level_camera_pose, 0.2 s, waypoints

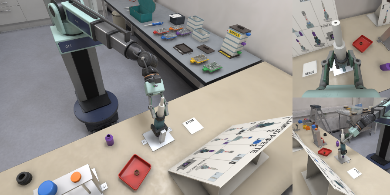R 69 511 400, 23 56 -80, -96 2 -26, 41. Base. Camera 681, 2 72 69, 100 -3 0
R517628350523556420404502474041 B500500500

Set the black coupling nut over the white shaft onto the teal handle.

R517628350512556418401502488031
